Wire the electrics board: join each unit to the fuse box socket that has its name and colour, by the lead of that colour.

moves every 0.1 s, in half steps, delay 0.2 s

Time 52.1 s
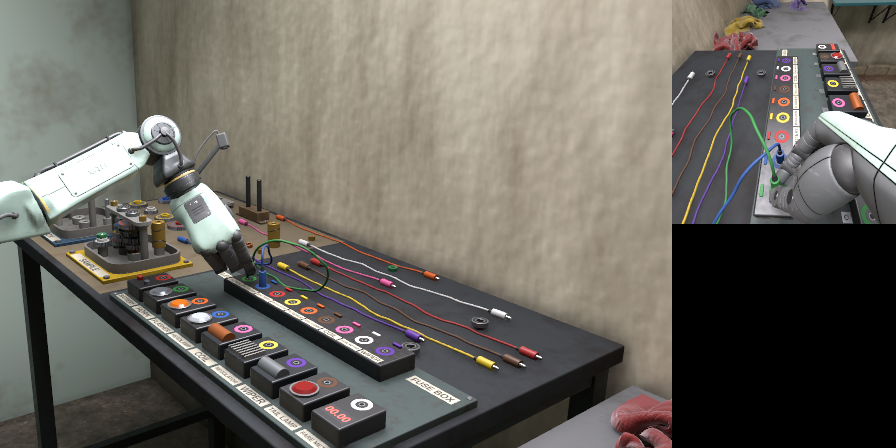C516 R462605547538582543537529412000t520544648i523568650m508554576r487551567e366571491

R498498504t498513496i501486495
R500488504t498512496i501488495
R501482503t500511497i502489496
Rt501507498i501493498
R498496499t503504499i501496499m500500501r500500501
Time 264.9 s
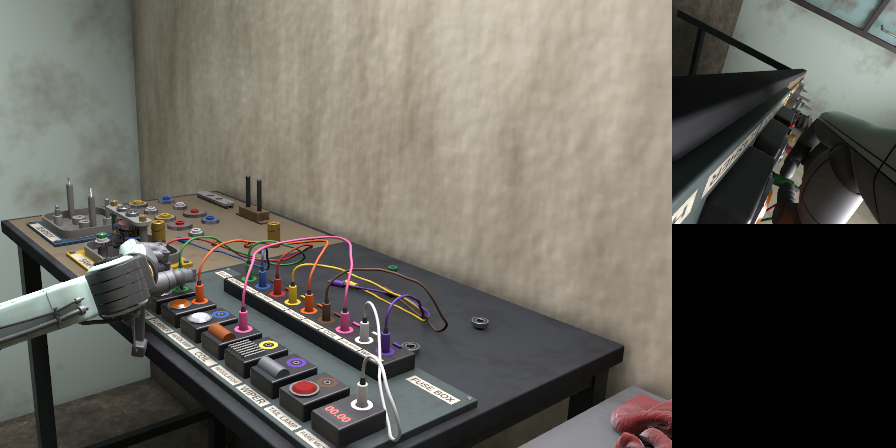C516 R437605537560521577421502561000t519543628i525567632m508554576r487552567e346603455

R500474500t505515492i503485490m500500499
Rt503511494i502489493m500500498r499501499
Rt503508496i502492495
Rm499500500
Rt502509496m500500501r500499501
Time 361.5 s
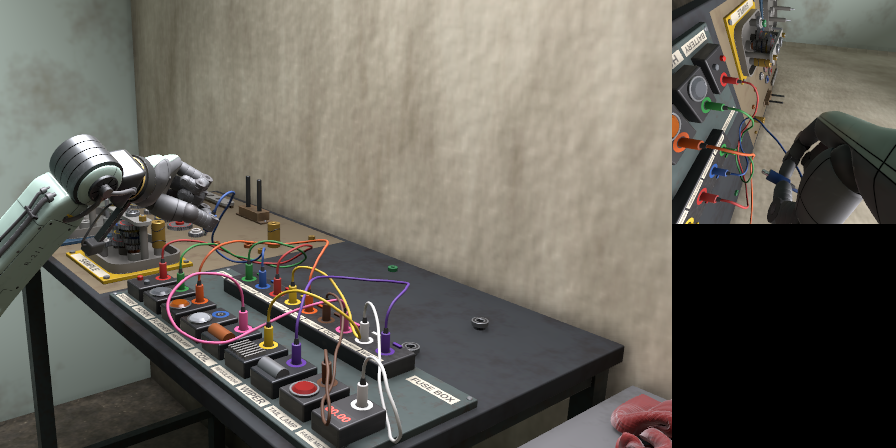C516 R454577518580548536466486593000t523543628i526566631m508554575r487552567e356604458

R511584479498490477500t503513493i501487492
R506576492497494483500t503509496i500491495
R503554499498496490500t502507497i500493497m500501500
Rt502508496i501493496
R500504500t502507496i501494496
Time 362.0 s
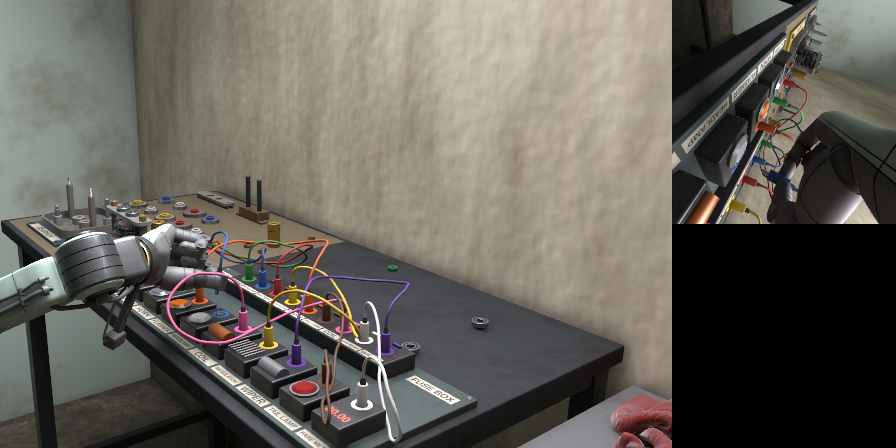C516 R458598509584530545454496589000t524542628i525566631m508554575r487552567e343603459

hold
hold
R500504500496500500500t502510495i502491495
R499510502488500501500t501511495i502490495
R501510503488500501500
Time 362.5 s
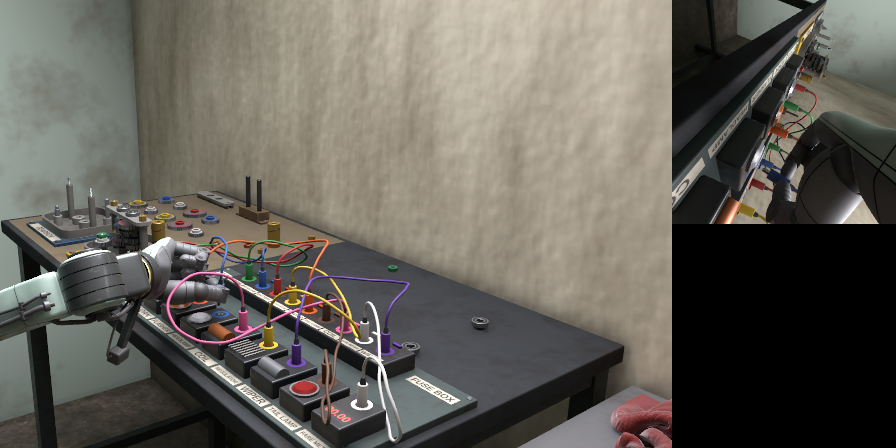C516 R458600509584529545453497588000t525542628i525567631m508555575r487552567e343603459

R502508501491500500500i502489495
R500506500
R498502499497500501500
hold
hold
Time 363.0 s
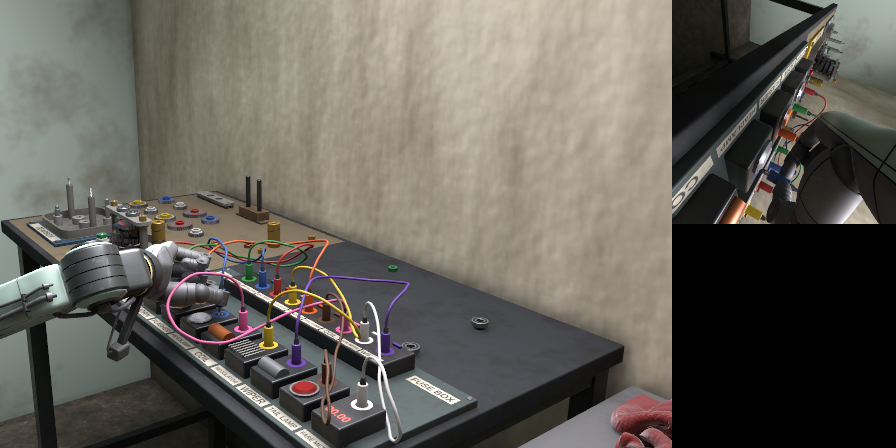C516 R458603510584532543453504588000t524542628i525566631m508555575r487552567e343603458

hold
R500500500495500497500
R499502502490500497500
R499506502492498498500
R500508500
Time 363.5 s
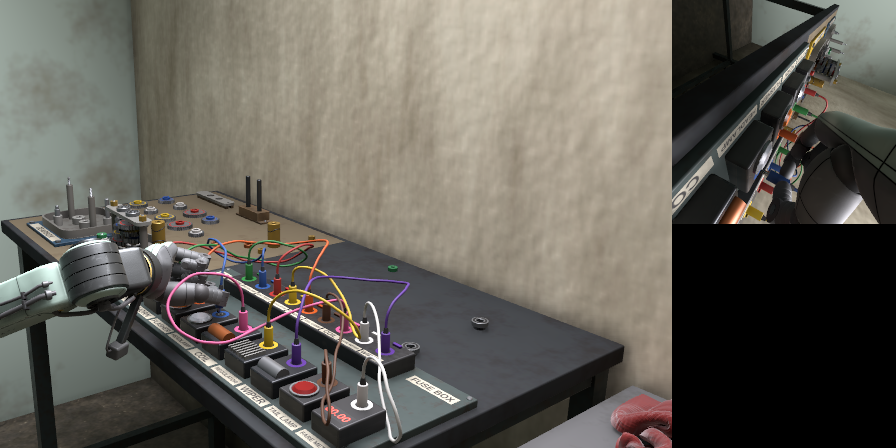C516 R458603509585533542453507588000t524542628i525566631m508555575r487552567e343603458

R501506498
R500504496
R498504499t503513494i502488493
R498506504t503515492i502486491
R501508503t503517491i502484489
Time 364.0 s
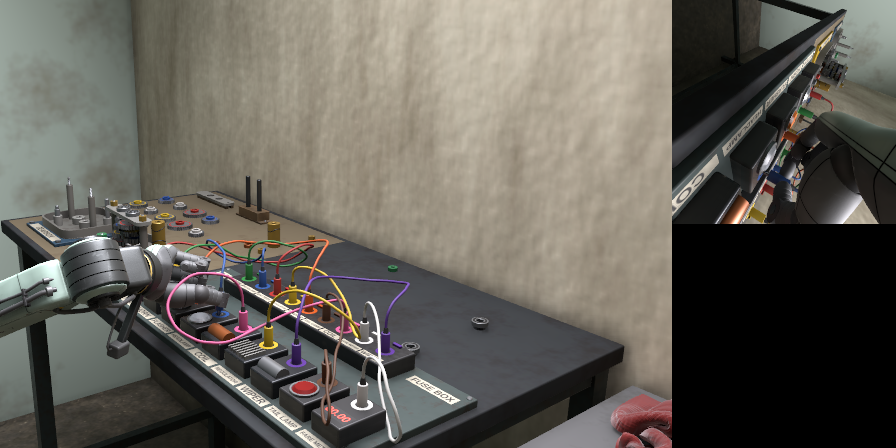C516 R458604509584533542453510588000t524542628i525566631m508555575r487552567e344603458

R504510500t504520490i502481487
R503512499t504522488i502479486
R499512497t505524486i504478484
R498512499i505478485
hold
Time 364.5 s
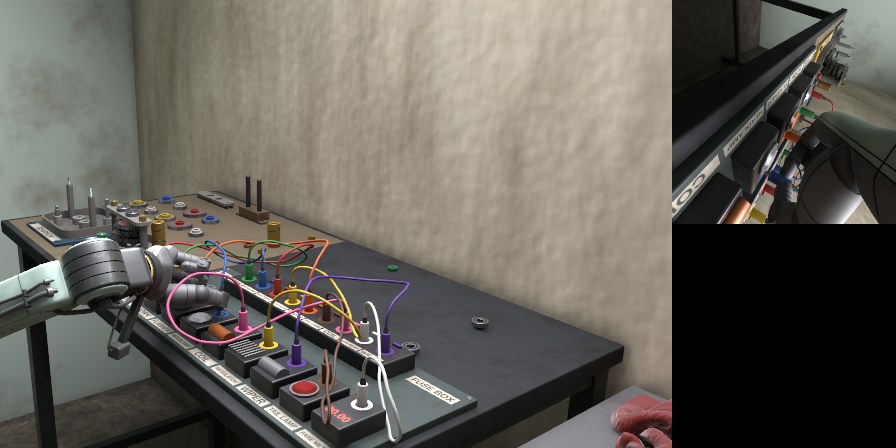C516 R458605510585533542453510588000t522542628i525566631m508555575r487552567e344603458

hold
hold
hold
hold
R500504500
R500498500
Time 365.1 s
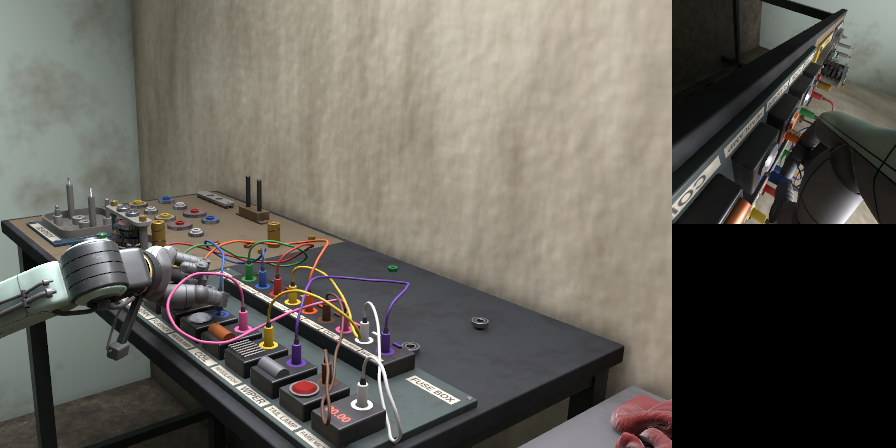C516 R458605510585533542453510588000t522543628i525567631m508555575r487552567e343603458

R502494501
R502492501
R502494501509500500500t504520488i504481487
R500498500515502501500t504516491i503485490m500500498r499501498
R501506498t503512494i502489493
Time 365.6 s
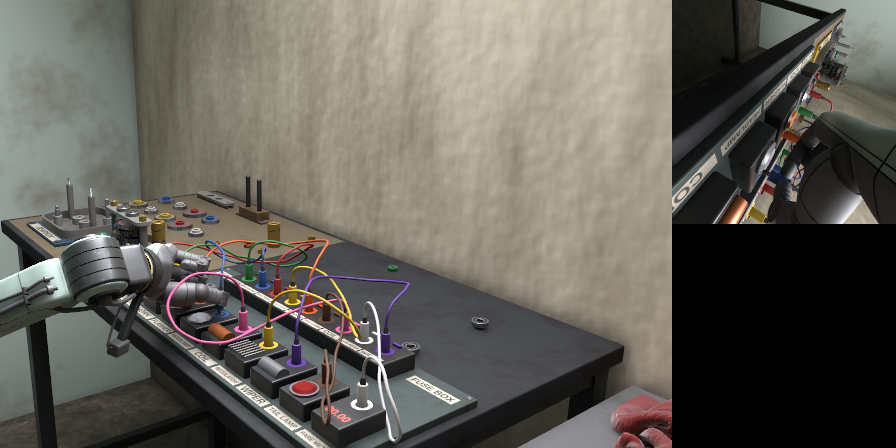C516 R458604510584534542453510588000t523543628i525566631m508555575r487552567e344603458

R501508498503500499500t503511495m500500499r500500499
R499506497m500500501r500499501
R499506497
R497506501t502512494
R498506504t503515492i503486491
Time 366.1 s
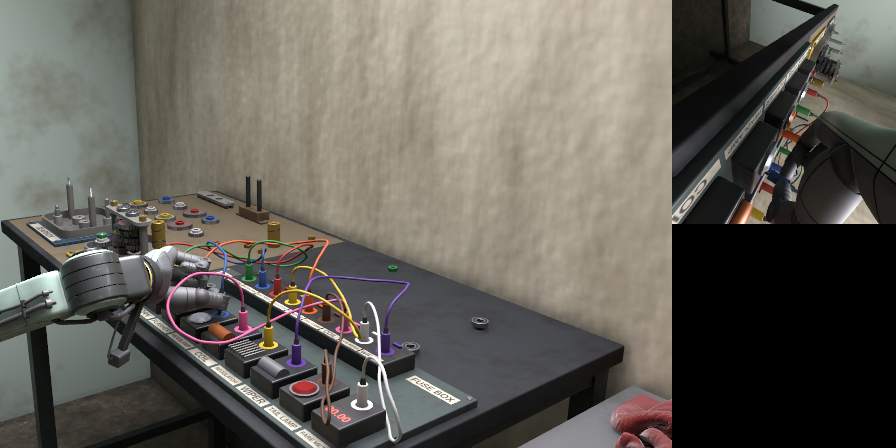C516 R458604509585531543453504588000t524542629i525566631m508555574r486552566e343602458

R501508503500500500500t503517491i503484490
R502508501t504519489i504482488m500499501
R500510500t504521488i504480486
R499514497t504523486i504477484
Ri505478484
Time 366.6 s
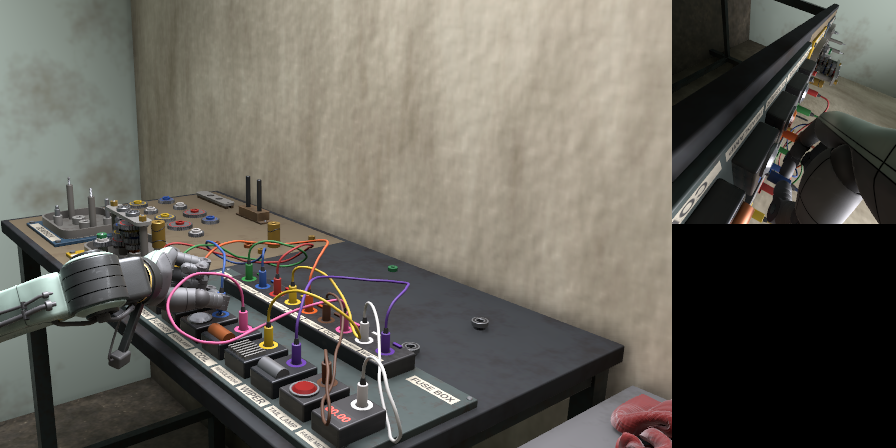C516 R458604510585530544453504588000t524543629i526567631m508554575r486552567e342602458

hold
hold
hold
R499512497
R497518496
R497522496
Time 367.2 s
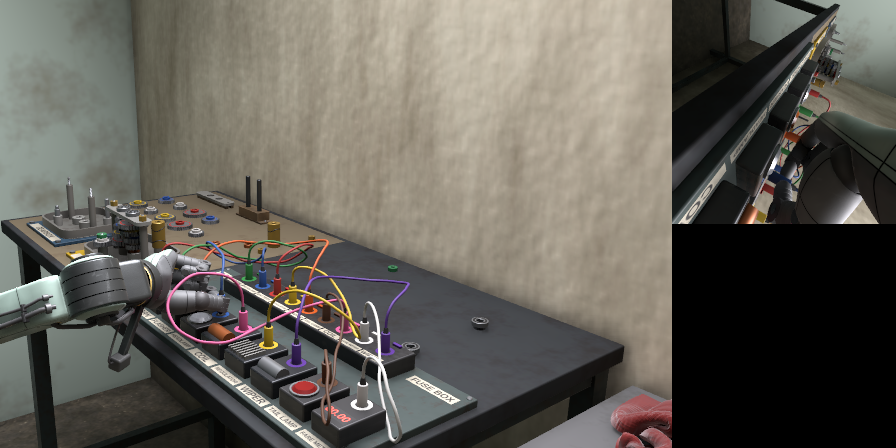C516 R458605510585530544453504588000t523543628i525567631m508554576r486552567e342602458

R499520497
R501522498
R501524498t503523486i505477484
R501524498
hold
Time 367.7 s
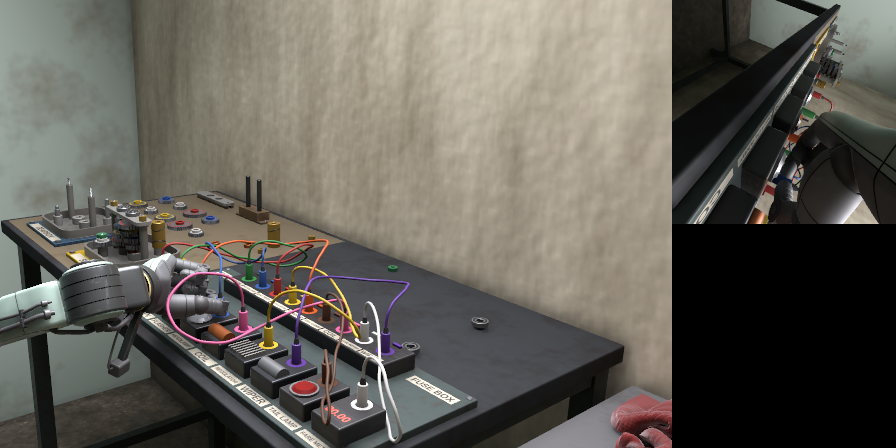C516 R458607510585529544453503588000t522543628i524567631m508554576r486552567e341602458

hold
hold
R500514500t503512494i503487493
R502508501t501500500i500499500
R502506501t500499500i499500500
R502502501i498501500
